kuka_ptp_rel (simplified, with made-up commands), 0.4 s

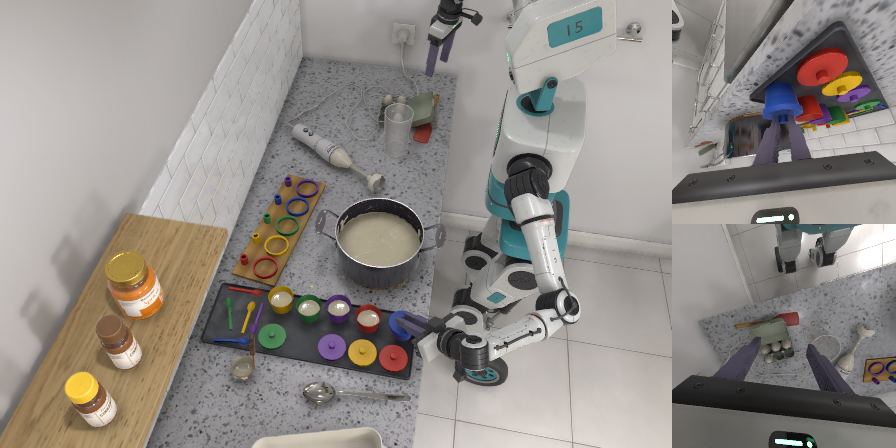R joints 147 45 -111 105 129 -100 75, 371 -216 1195, 7 -2 -100, 32 95 1, 85. L joints -46 49 75 85 115 -93 -73, 277 585 985, 67 -49 -56, 59 80 1, 16. Torso joints 366. Base. Camera 211 1375 2320, 19 -60 -77, -96 -29 -1

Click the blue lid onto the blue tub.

R: PTP_REL {A1 0.03, A2 0.46, A3 -0.07, A4 0.51, A5 -0.13, A6 0.14, A7 0.06}
L: PTP_REL {A1 -0.45, A2 -0.14, A3 -2.08, A4 -1.16, A5 0.44, A6 1.52, A7 -2.10}
L: GRIP(0.0)
